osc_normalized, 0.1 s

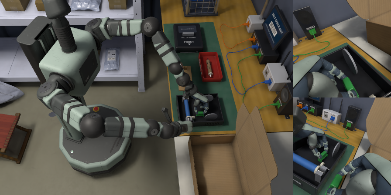R 627 -58 886, -22 49 -85, 92 39 -1, 15, tips 13 20 105, 13 58 106, 5 38 53, -9 36 47. L 690 72 824, 19 -49 -85, -93 -38 1, 12, tips 13 -21 104, 13 -54 105, 5 -36 57, -8 -34 51. Base. Camera 696 -671 1995, -21 52 -83, 93 36 -2

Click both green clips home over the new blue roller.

[0.031, 0.107, -0.024, 0.000, 0.000, 0.000, 1.00, 0.000, 0.000, 0.000, 0.000, 0.000, 0.000, 0.000, 0.000, 0.000, 0.000, 0.000, 0.000, -0.033, 0.022, 0.089, 0.000, 0.000, 0.000, 1.00, 0.000, 0.000, 0.000, 0.000, 0.000, 0.000, 0.000, 0.000, -0.010, 0.000, 0.000, -0.008, 0.000, 0.000, 0.000]
